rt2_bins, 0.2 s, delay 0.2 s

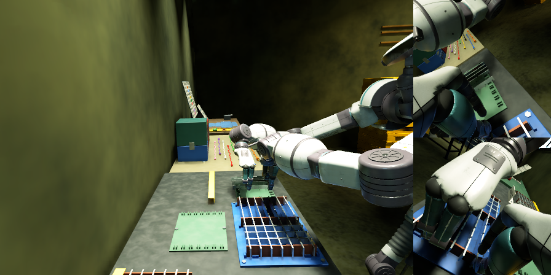R 730 -73 91, 1 8 -100, 1 100 8, 0, tips 21 43 153, 24 73 155, 9 54 93. L 631 -71 92, 0 -7 -100, 1 100 -7, 1, tips 22 -43 153, 24 -73 155, 9 -54 93. Base. Camera 869 1078 558, 3 -98 -20, -100 -3 -4

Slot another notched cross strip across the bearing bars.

0 129 91 127 128 128 128 255 128 128 128 128 128 128 128 128 128 129 91 128 128 128 128 254 128 128 128 128 128 128 128 128 128 128 128 128
